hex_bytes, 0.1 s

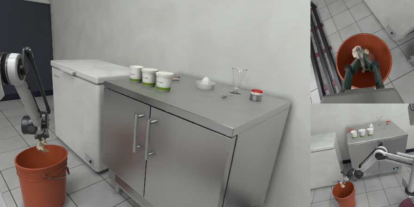R -654 683 1274, -25 81 54, 91 0 42, 4. Base. Camera 1179, 2 29 96, 100 -8 0

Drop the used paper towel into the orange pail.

7C1800856800800800F24800800800
